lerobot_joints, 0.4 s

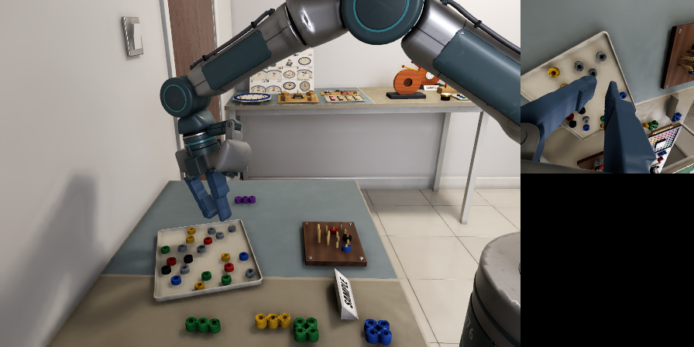R joints 11 49 69 2 77 -83, 642 -106 70, -25 9 -96, -91 31 26, 19. Torso joints 72. Base. Camera 426 544 432, 19 -91 -38, -98 -19 -3
{"j1.pos": 10.7, "j2.pos": 49.2, "j3.pos": 69.0, "j4.pos": 2.4, "j5.pos": 76.7, "j6.pos": -82.8, "grip.pos": 21, "t1.pos": 72.2, "forward.pos": 0.0, "left.pos": 0.0, "turn_left.pos": 0.0}

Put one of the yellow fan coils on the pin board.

{"j1.pos": 7.8, "j2.pos": 62.5, "j3.pos": 46.4, "j4.pos": 0.3, "j5.pos": 85.5, "j6.pos": -91.0, "grip.pos": 21, "t1.pos": 72.2, "forward.pos": 0.0, "left.pos": 0.0, "turn_left.pos": 0.0}
